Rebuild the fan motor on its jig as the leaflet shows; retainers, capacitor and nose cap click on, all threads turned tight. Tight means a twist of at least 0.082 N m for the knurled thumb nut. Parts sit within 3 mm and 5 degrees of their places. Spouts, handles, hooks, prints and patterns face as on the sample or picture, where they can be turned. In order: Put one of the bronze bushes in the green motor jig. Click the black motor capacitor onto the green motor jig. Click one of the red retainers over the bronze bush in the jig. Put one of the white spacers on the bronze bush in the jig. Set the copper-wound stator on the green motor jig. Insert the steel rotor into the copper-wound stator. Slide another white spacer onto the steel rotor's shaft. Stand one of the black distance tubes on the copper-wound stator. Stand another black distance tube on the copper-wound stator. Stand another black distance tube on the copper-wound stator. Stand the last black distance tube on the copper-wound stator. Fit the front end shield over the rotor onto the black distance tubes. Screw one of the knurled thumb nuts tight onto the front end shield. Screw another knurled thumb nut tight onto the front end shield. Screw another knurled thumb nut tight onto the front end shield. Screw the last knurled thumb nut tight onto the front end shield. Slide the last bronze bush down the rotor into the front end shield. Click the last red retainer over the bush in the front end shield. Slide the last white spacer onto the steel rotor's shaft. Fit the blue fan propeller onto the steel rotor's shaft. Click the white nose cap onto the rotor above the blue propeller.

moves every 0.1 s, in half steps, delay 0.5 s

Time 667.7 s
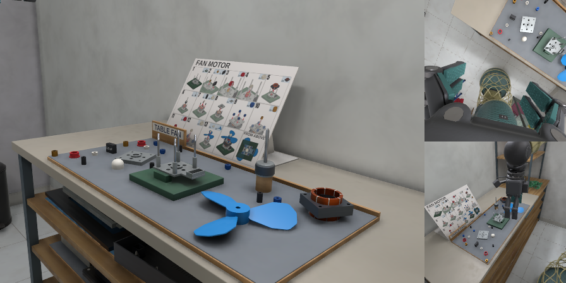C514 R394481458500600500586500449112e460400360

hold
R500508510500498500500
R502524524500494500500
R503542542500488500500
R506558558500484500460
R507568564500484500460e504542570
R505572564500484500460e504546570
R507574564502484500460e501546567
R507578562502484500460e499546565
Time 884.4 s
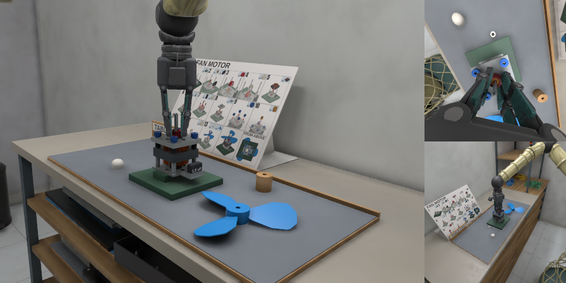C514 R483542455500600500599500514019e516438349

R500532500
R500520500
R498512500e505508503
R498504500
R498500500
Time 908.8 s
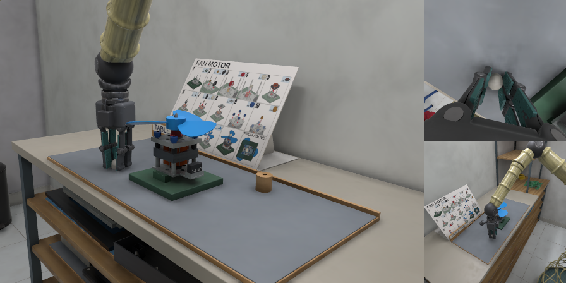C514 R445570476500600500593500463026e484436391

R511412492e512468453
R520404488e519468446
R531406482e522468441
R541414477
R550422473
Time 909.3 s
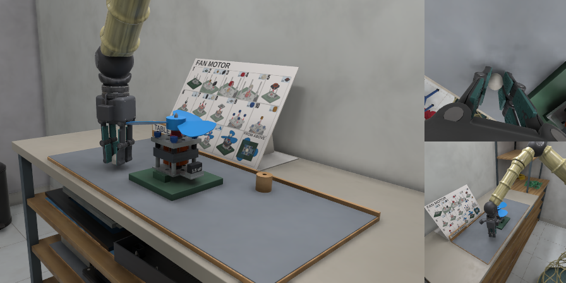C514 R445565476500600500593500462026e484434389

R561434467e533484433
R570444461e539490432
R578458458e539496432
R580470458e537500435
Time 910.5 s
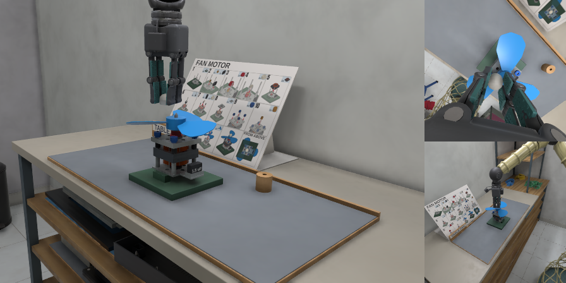C514 R479526458500600500593500463026e503423348

hold
hold
hold
R498512500
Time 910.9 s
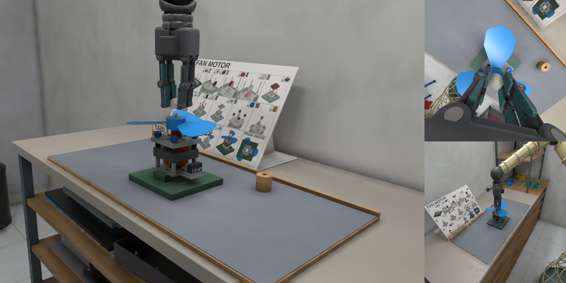C514 R484528455500600500593500463026e505423346

R498524500
R498524500
R498516500e507510505
R498508498500500500500
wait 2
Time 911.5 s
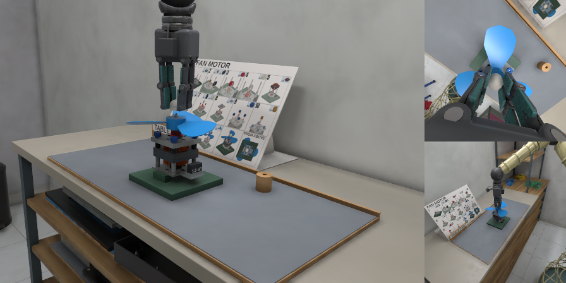C514 R483529455500600500593500463026e505423347

R500502500500500500510
R500502500500500500509
hold
hold
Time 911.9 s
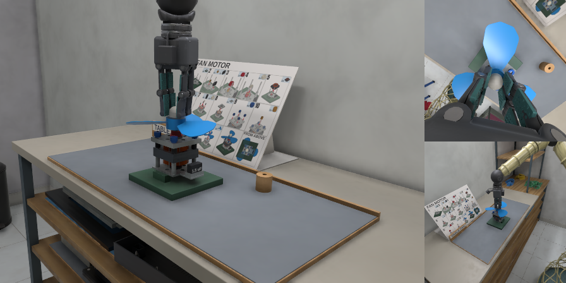C514 R483532455500600500593500463026e506425348

hold
R500488500
R500474500
R498468500
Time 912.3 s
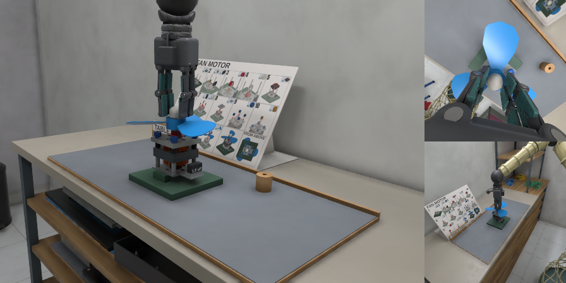C514 R483532455500600500593500463035e506425348

R498474500
R498486500
hold
hold
R500500500500500500465
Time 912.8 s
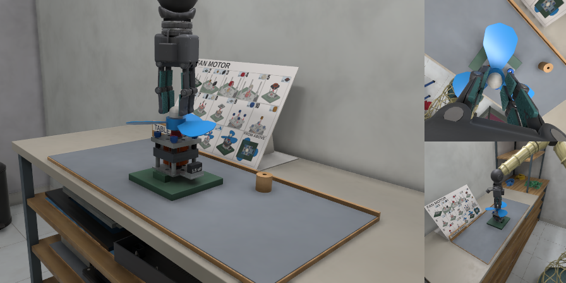C514 R483530455500600500593500463035e505424347

hold
hold
hold
hold
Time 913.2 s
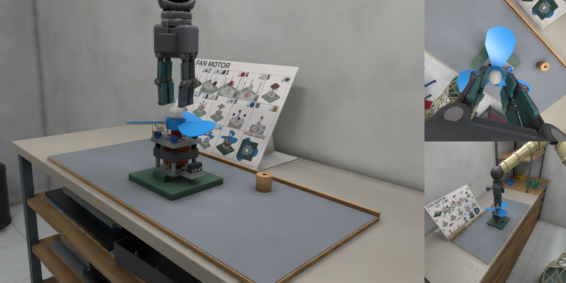C514 R483526455500600500593500463035e505423346

R498504500
R498508500
R500510500
R500508500
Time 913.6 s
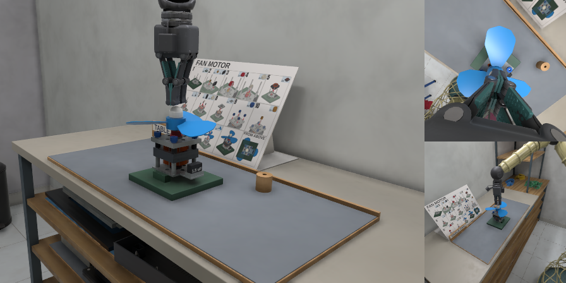C514 R483526455500600500593500463000e505423346

hold
hold
R500508500
R500514500
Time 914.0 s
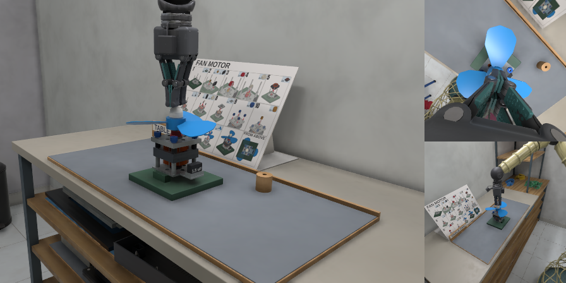C514 R483528455500600500593500463000e505423346

R500524500
R500534500498500500500e508514511
R502542500e510518512
R502548500
R502548500
hold
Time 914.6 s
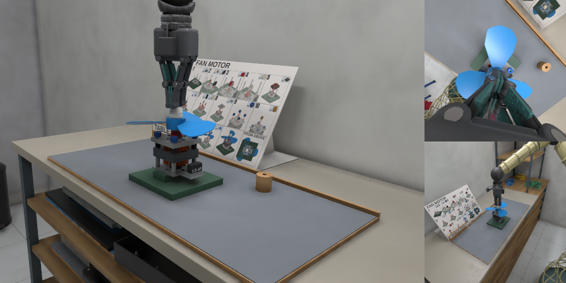C514 R483528455500600500593500463000e505423347

hold
R502534500
R502518500
R500492500
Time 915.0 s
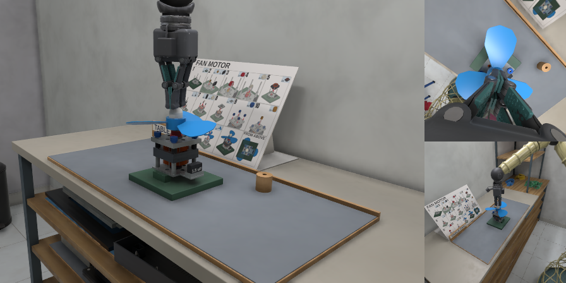C514 R483528455501600500593499463000e505424347

R500462498e498490486
R498430498e494484479
R496420499500500500540e490478479
R496428503500500500540e489480484
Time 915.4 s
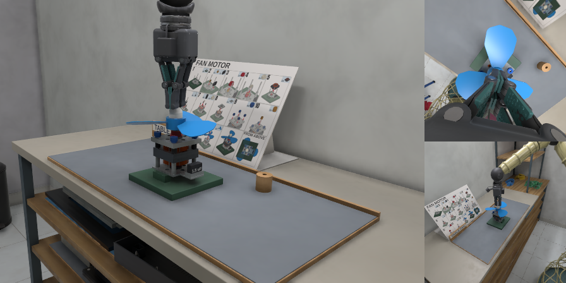C514 R483528455501600500593499463000e505424347

R498444502500500500540e490486488
R500458500500500500540e492490491
R500470500500500500523
R498486500
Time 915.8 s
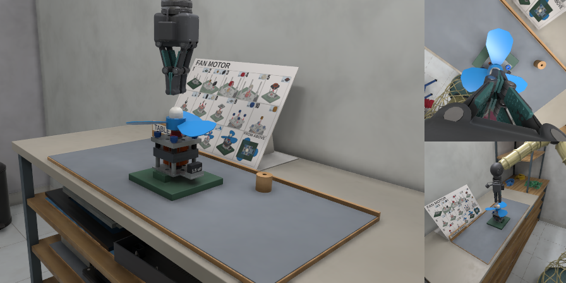C514 R483518455500600499593500463000e504422344

hold
R500500500
hold
hold
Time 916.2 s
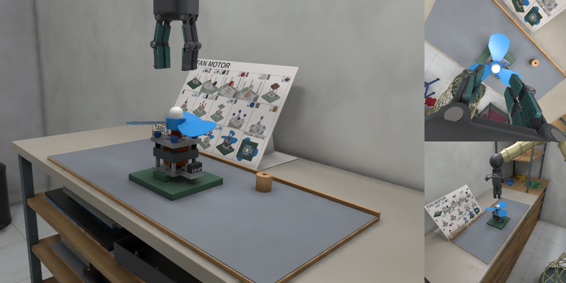C514 R483507455500600500593500462055e502418341

hold
hold
hold
hold
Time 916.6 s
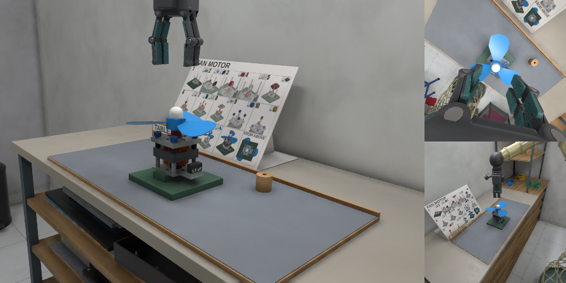C514 R483506456500600499593500463060e502418340

hold
hold
hold
hold
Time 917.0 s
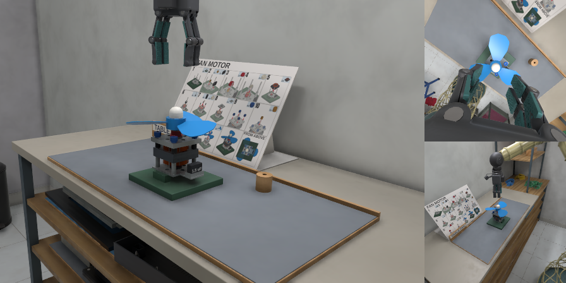C514 R483506456500600499593500463060e502418340

done
